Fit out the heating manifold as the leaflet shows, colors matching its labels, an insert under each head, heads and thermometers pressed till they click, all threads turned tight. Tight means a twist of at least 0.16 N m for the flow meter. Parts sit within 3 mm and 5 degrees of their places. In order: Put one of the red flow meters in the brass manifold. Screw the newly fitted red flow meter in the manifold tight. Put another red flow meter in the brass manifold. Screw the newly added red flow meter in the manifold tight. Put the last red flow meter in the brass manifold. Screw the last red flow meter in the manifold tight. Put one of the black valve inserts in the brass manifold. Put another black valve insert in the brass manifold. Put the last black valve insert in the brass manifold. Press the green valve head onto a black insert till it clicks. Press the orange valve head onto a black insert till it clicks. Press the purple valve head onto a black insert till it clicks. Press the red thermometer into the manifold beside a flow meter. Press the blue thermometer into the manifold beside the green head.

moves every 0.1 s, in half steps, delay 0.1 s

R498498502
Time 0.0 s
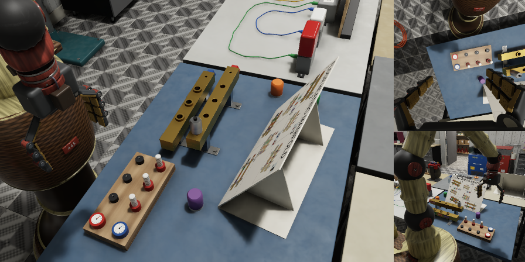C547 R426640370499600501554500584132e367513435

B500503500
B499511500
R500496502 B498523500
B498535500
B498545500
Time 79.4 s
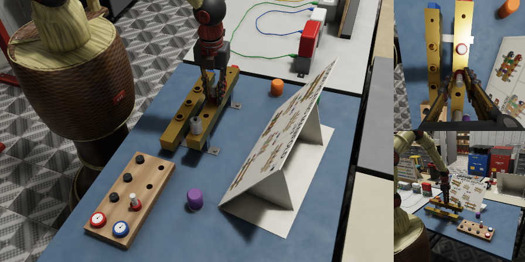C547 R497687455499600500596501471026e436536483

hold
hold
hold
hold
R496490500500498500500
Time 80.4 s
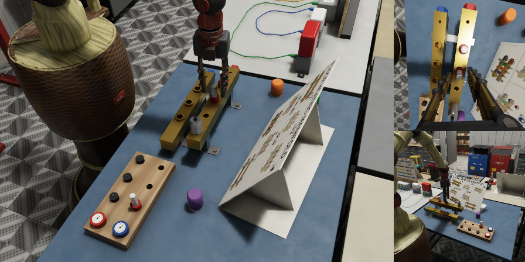C547 R497677455499600500599501483044e432532485

R473426466502466500500
R462456447502466500500
R451484432500466500500
R444504423500464502500
R440510419500462502500
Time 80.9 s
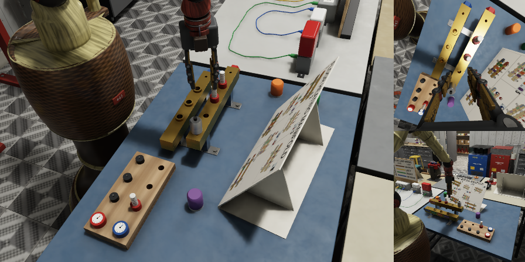C547 R489665443500600501599500514044e422526484

R438514419498460500500
R438514419498460500500
R438516419498462500500
R439516417498462502500
R439516417498462502500
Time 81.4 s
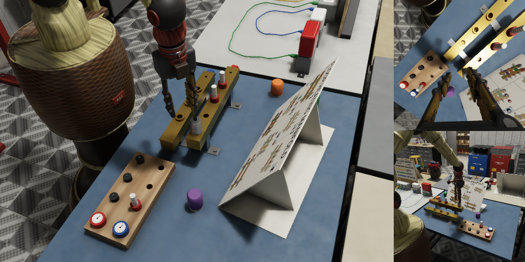C547 R474669422500600502589499547044e418527475

R440514419498462502500
R440516419498460500500
R440518421498460500500
R440520419498462502500
R440522421498462502500
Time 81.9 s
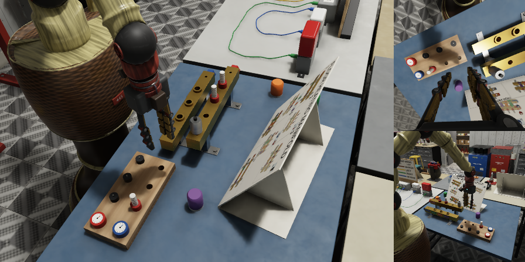C547 R459674401500600502567499574044e414531463

R442526421498462502500
R444530425498464500500
R448536430498472500500
R455540438496482500500
R467540457
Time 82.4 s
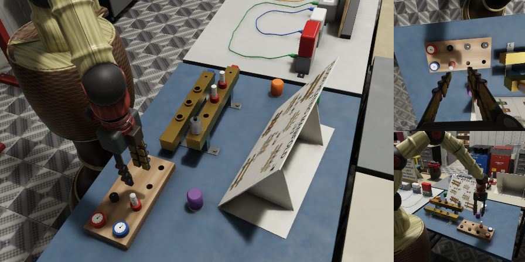C547 R445682381500600502543498590044e411539449

R480536476
R493526491498500502500
R496518500
hold
R500500502
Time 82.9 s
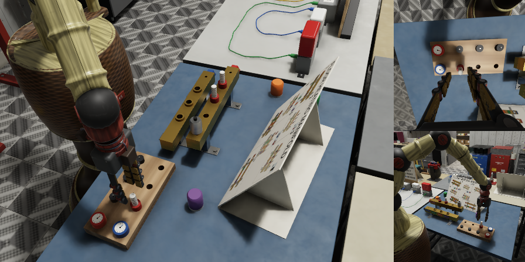C547 R441690376499600501541499591044e411545442

hold
R500498502
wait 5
R500496506
R502496506
hold
